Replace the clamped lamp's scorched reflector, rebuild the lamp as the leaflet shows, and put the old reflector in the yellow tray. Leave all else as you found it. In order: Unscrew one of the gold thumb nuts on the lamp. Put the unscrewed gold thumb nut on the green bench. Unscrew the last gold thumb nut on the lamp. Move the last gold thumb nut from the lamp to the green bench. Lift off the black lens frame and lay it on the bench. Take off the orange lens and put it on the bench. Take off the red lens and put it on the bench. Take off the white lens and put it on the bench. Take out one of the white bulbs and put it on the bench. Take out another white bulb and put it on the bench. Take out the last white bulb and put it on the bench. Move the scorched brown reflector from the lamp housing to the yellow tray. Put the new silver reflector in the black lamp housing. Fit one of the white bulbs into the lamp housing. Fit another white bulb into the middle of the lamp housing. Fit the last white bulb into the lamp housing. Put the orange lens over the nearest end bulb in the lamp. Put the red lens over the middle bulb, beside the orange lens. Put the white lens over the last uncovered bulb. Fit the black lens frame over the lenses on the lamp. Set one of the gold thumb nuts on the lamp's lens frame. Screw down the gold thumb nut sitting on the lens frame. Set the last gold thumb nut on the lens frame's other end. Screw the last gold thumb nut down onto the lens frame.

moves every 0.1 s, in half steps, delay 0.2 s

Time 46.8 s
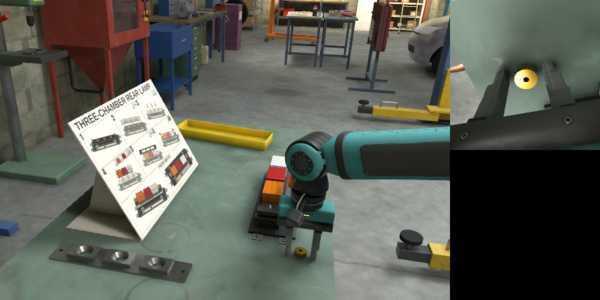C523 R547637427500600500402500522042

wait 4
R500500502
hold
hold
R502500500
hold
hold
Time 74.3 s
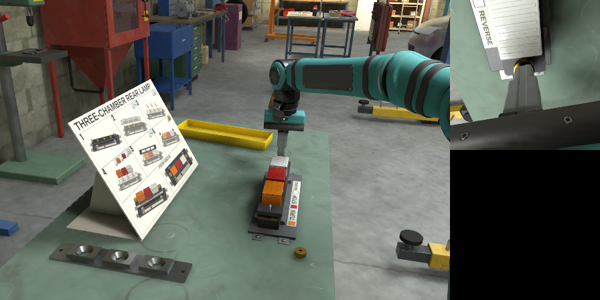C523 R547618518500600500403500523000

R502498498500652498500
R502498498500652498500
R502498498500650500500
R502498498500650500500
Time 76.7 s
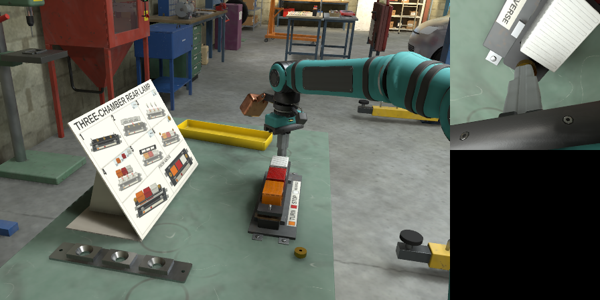C523 R547619518501600500424501435000

R498512498498346500500
R498512496498346500500
R498512496498346500500
R498512496498346500500
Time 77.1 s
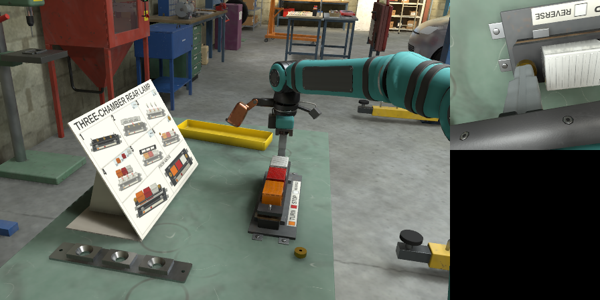C523 R547619519501600501498501400000

R498512496498346500500
R500512496498346500500
R500512496498346500500
R500512496498346500500
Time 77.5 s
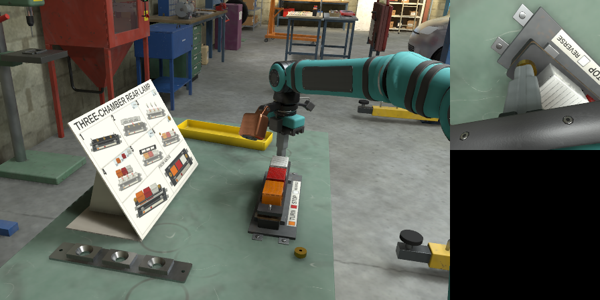C523 R547619519500600501573500431000

R500514496498354500500
R502514496498392500500
hold
hold
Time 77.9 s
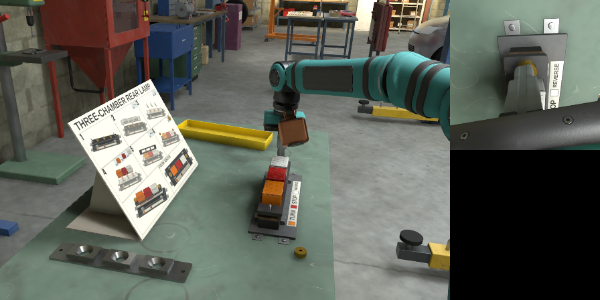C523 R547619519500600501600500497000

R502514498500490500500
hold
hold
hold
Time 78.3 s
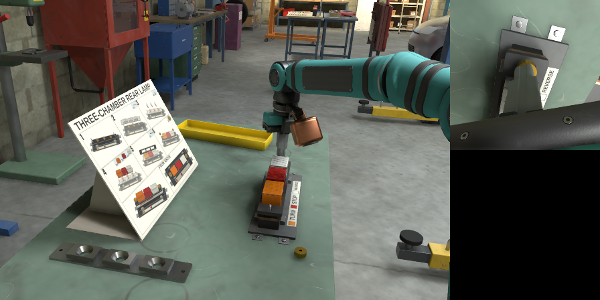C523 R547619519500600500597500523000

R502500498
R502490498500506500500
R502488498500542500500
R502488498500584500500
R502490496500618500500
R502494496500634500500
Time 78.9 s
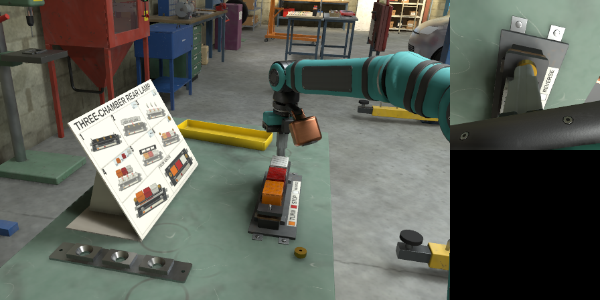C523 R547619519500600500598500518000

R502496498500638500500
R502496498500640500500
R502498498500640502500
R502498498502640502500
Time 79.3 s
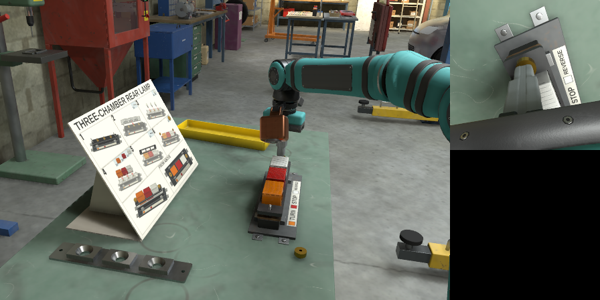C523 R547618518501600500588499453000

R504498498502640502500
R504496498502640500500
R502496498500642500500
R502496498500642500500
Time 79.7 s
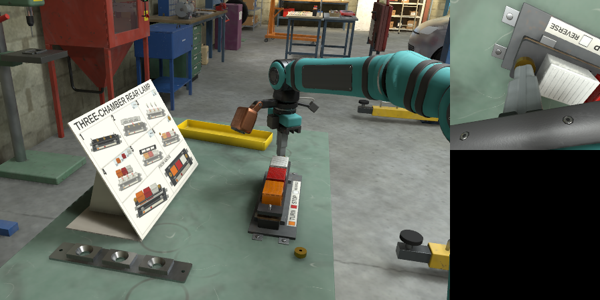C523 R547618518500600500530500405000

R502498498500640500500
R502498498502640500500
R502498498502640500500
R502496498502640500500
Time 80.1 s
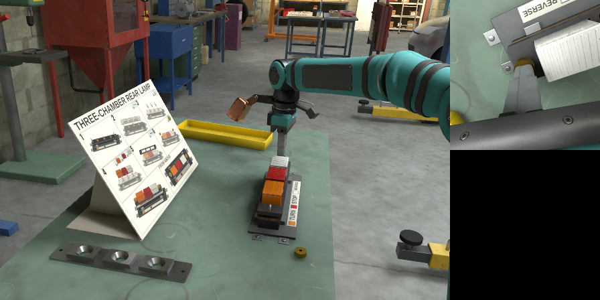C523 R547618518500600499463499407000

R502496498502640500500
R502496500500640500500
R502498500500640500500
R502498500500640500500
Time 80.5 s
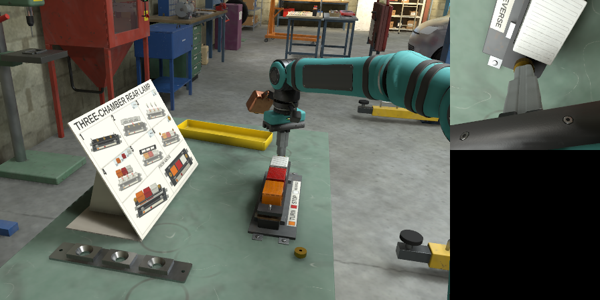C523 R547618518500600500405500469000

R502498498500640498500
R502498498500640498500
R502498498500642498500
R502498498500642500500
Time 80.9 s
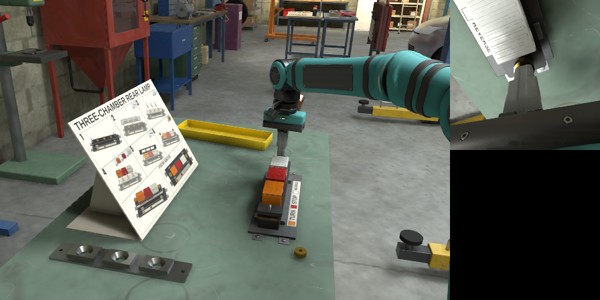C523 R547618519500600500410500544000

R502496498500640500500
R502496498500640500500
R502496498500640500500
R502500498500634500500
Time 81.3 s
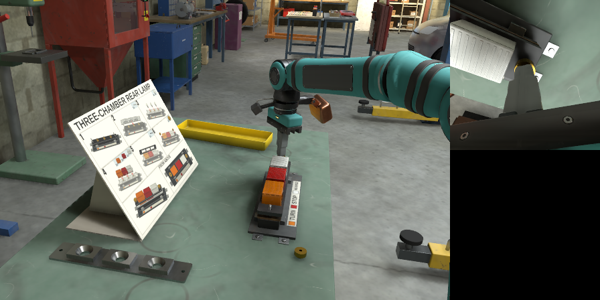C523 R547618518500600500467500595000

R502510498500598500500
R502518498498548500500
R502518500498476500500
R502512500498414500500
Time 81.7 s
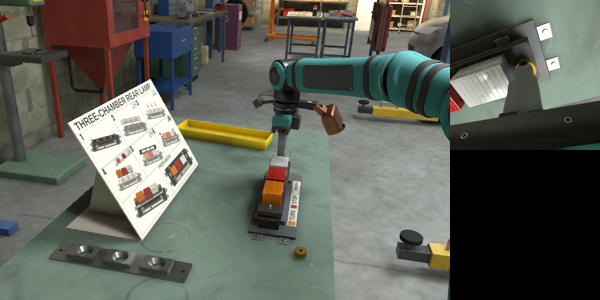C523 R547618518500600501538499592000

R502512500500372500500
R502512500500354500500
R500512500500348500500
R500512500500346500500
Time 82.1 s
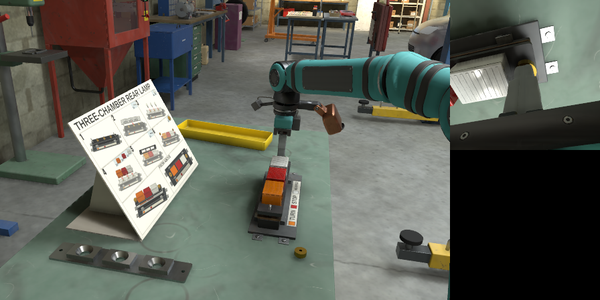C523 R547619518500600500512500599000

R500512500500346500500
R500512500500346502500
R500512500500346502500
R500512500500346502500
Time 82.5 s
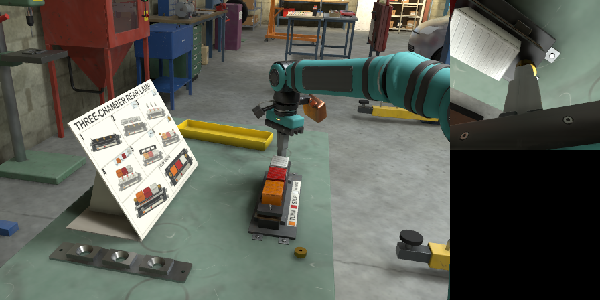C523 R547619518500600500443501582000

R500512500502346502500
R498512500500346502500
R498512500500346502500
R498512498500346502500
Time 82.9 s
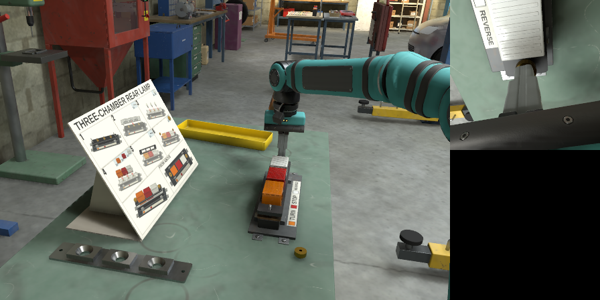C523 R547619518501600500400501502000

R498512498500346502500
R498512498500346502500
R498512498498346500500
R498512498498346500500
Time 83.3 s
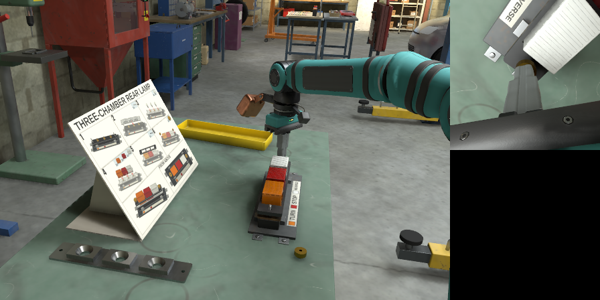C523 R547619519500600500431501427000

R500512498498346500500
R500512496498346502500
R500512496498346502500
R500512496498346500500
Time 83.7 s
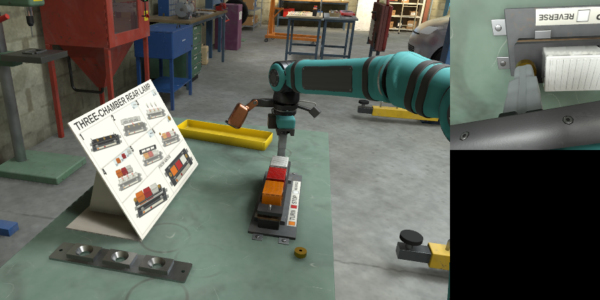C523 R547619519501600501508501400000

R500512496498346500500
R500512498498346500500
R502512498498346500500
R502512498500354500500
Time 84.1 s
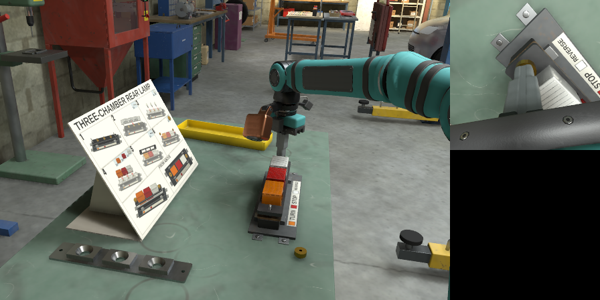C523 R547619519500600501579500439000

R502512498500392500500
hold
hold
R502512498500490498500
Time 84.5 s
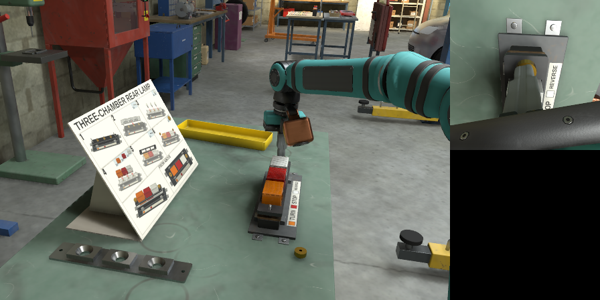C523 R547619518500600500599500512000

hold
hold
R502490498
R502472498500506500500
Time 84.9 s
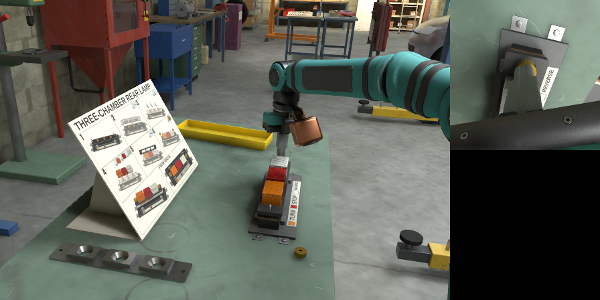C523 R547619518500600500597500523000

R502468498500544500500
R502470496500586502534
R502484498500620502500
R502492500500636500500
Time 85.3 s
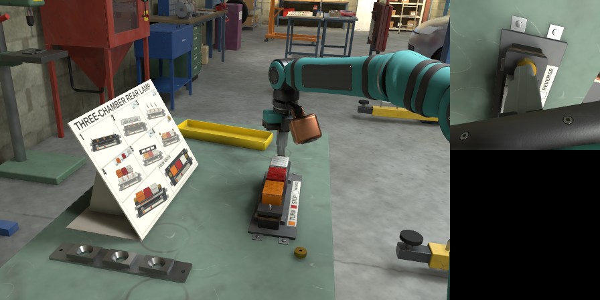C523 R547617519501600500598500521000

R502496500500644500500
R502498498500646500500
R502498498502646500500
R504496498502644500500
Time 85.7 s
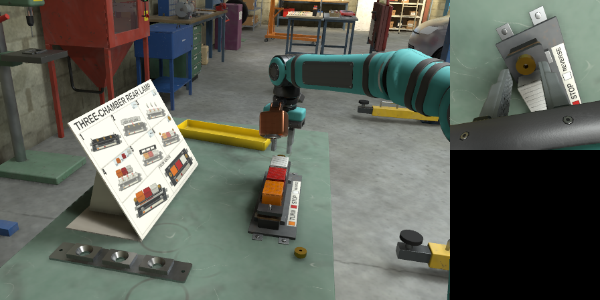C523 R547615519501600500587499451034

R502496498502644502500
R502496498502644502500
R502498498502644502500
R502498498500644500500
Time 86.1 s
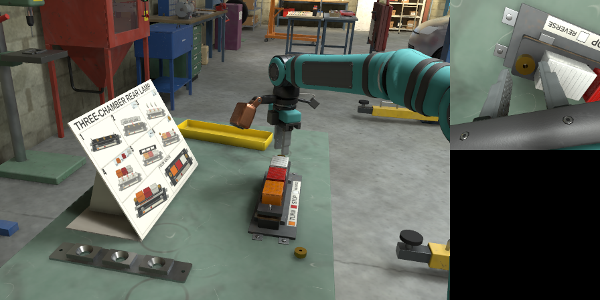C523 R547615518501600500535499406034

R502498498500646500500
R502496498500646500500
R502496498502646500500
R502496498502644500500
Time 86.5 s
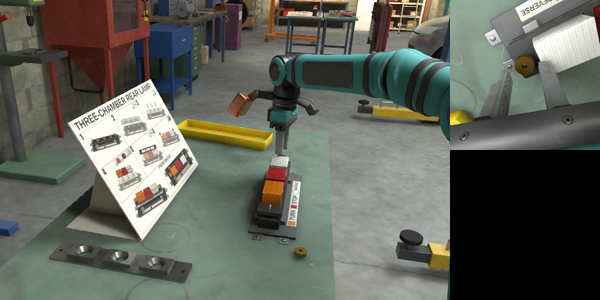C523 R547615518500600499448500415034

R502498498502644500500
R502500498500636500500
R502510500500600500500
R502522502500558500500
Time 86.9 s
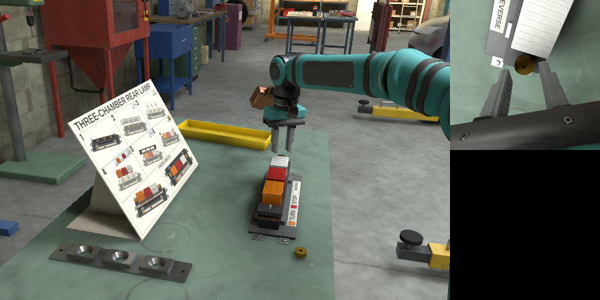C523 R547615518500600500402500478034

R502534502
R504536500
R504528498
hold
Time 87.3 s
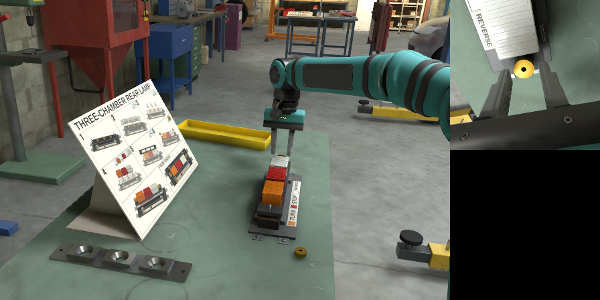C523 R547618519500600500402500522034

R502504498
hold
R502498498500500500493
R502498498
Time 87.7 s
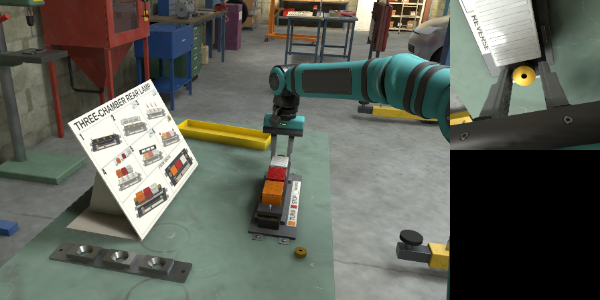C523 R547622519500600500403500522034

hold
R502498498500500500493
hold
hold
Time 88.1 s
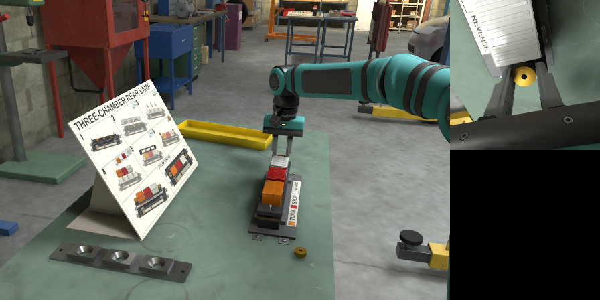C523 R547622519500600500403500522027

hold
R500498500500500500493
R500498500500500500504
hold
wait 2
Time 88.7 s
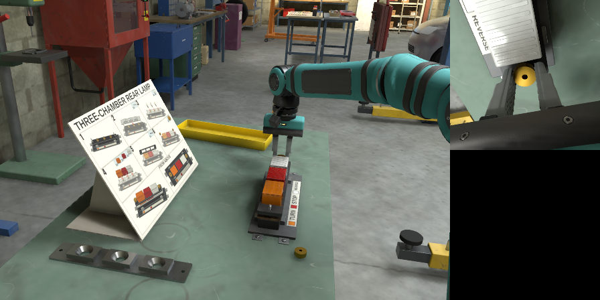C523 R547622519500600499403500522025

hold
R500492498
R502484498
R502468500
R506458502
R525462520
R547480540
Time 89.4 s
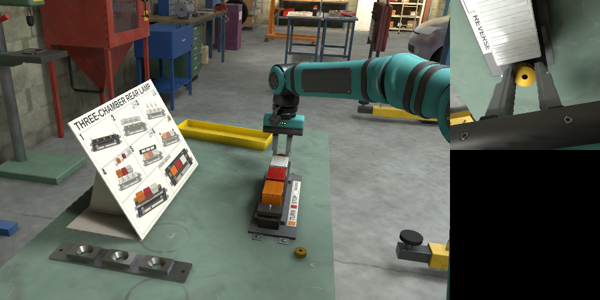C523 R547620519500600499403500522025

R568512557
R575540566
R577566566
R571580562
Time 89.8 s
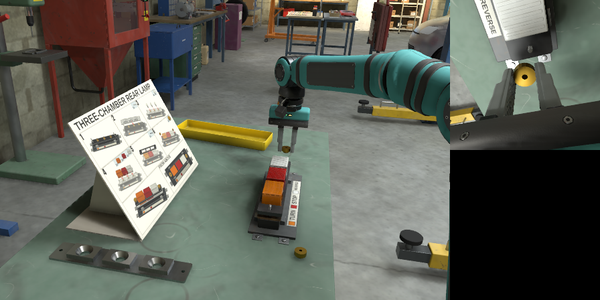C523 R552617524500600499403500522025

R557580547
R540574531
R523558516
R511540507
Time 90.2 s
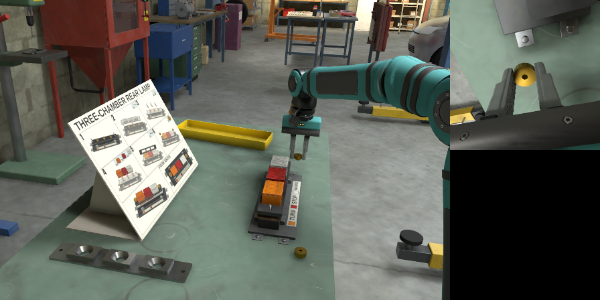C523 R562626533500600499403500522025

R506520502
R504510500502500500517
hold
R502500498
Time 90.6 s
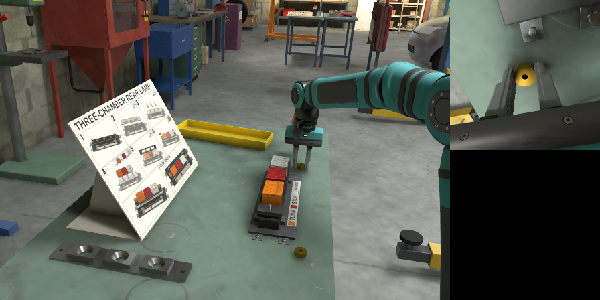C523 R566636536500600500403500522025

hold
hold
hold
R502484498
R500468496
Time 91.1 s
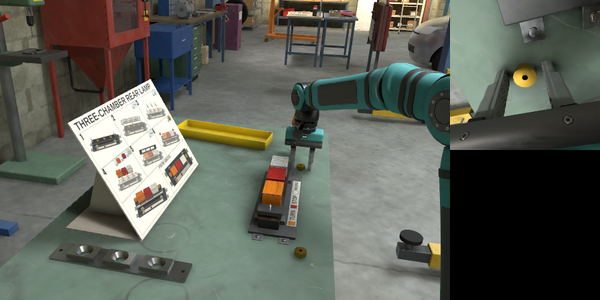C523 R566637536500600500403500522042

R493444481
R483424463
R471412440
R462406423500500500536
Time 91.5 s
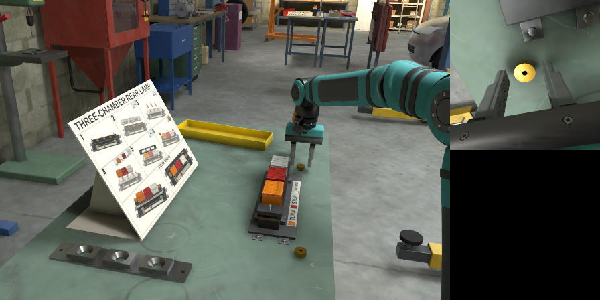C523 R565632535500600500403500522042

R457408410
R453412404
R452418398
R448424394
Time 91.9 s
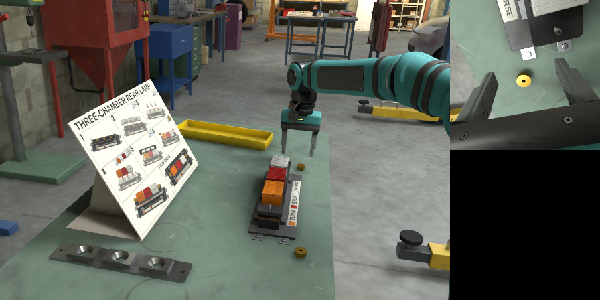C523 R559618523500600501403500522078

R446430389
R445440387
R443460383
R445486383
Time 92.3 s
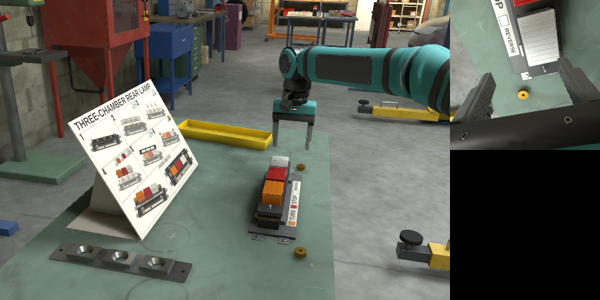C523 R550606507500600501403500522078

R452530400
R464568423
R478598452
R490606475
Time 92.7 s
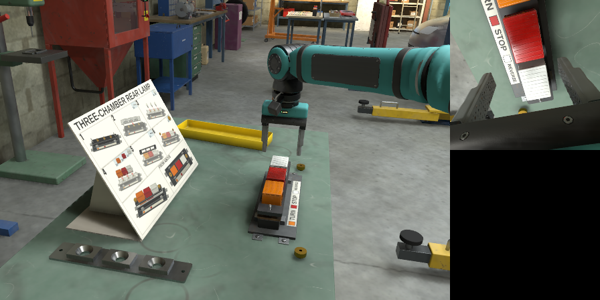C523 R541605489501600501403500523078

R497592488
R500568496
R502540496
hold
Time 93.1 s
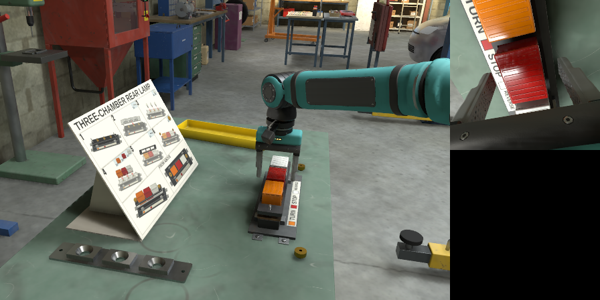C523 R539621485501600500403500522078

R504506498
hold
hold
R502498500500500500460
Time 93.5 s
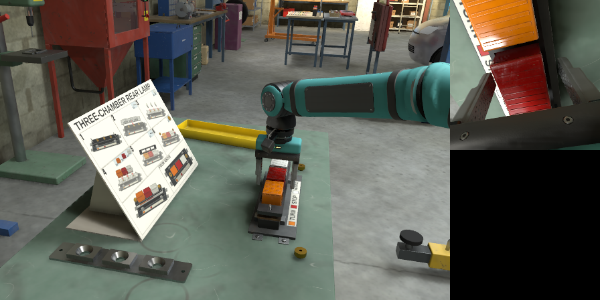C523 R539625485500600500403500522078

R502498498500500500460
R502498498500500500460
R502498498500500500490
R502498498500500500490
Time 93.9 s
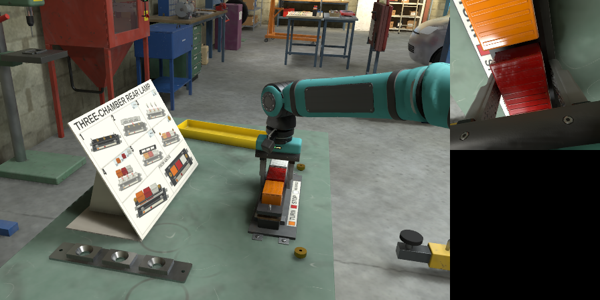C523 R539625485500600500403500523057

R502498498500500500490
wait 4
R502484500
R502466500
R502432498
R500404498
R488382501
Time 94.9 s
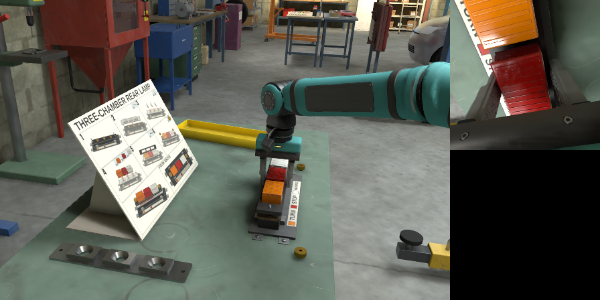C523 R539624485501600500403501523057

R467382505
R437428513
R408488519
R398548520
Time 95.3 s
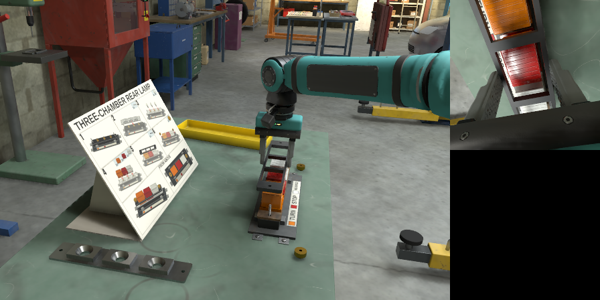C523 R538608486500600500403500523057

R400588520
R417610516
R433622513
R453620508
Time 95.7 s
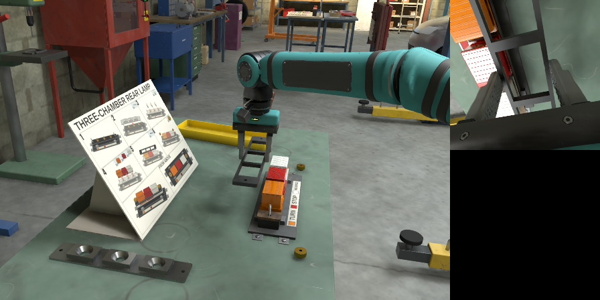C523 R523610489501600500403501522057

R470608504
R484582501
R494556500
R500530498
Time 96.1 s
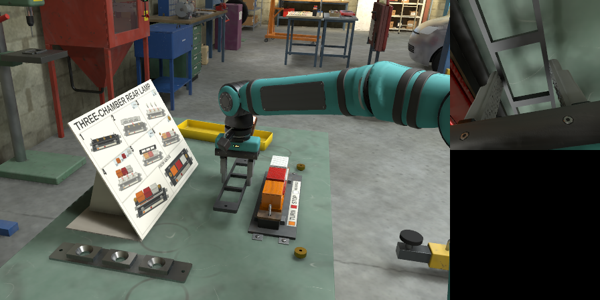C523 R513630491501600500403501522057

R502514498500500502521
R502504498
hold
hold
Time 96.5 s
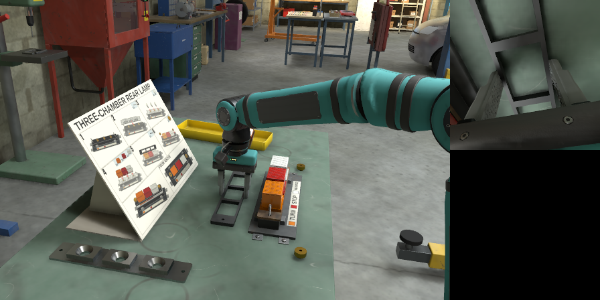C523 R512637491500600500403500522057

hold
hold
R502484500
R502466498
R504436496
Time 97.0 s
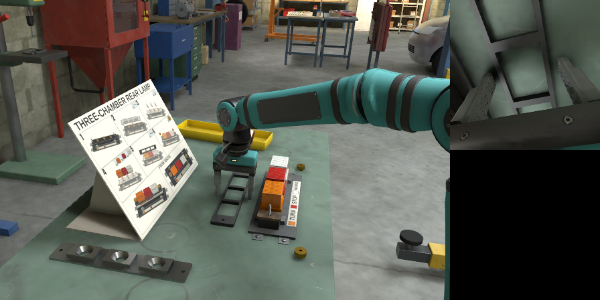C523 R512637491500600500403500523078

R507408492500500500488
R518388481
R529380468
R546382449
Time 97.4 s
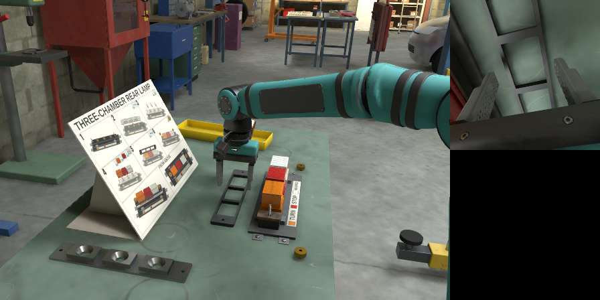C523 R513628491500600500403500523066

R559392434
R572412421
R581438410
R583480408
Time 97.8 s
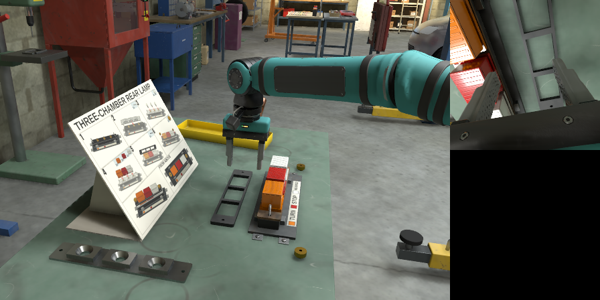C523 R519610483500600500403500523066

R579520412
R559562436
R537586461
R518584481
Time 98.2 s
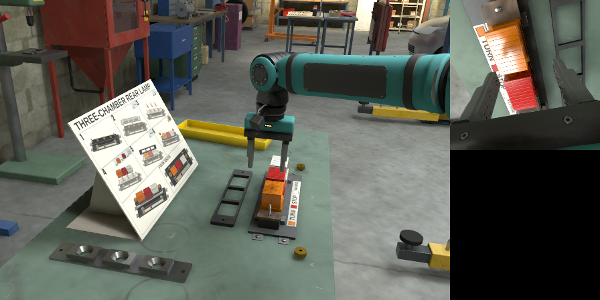C523 R532607469500600500403500523066

R509566491
R504540496
hold
R502506498
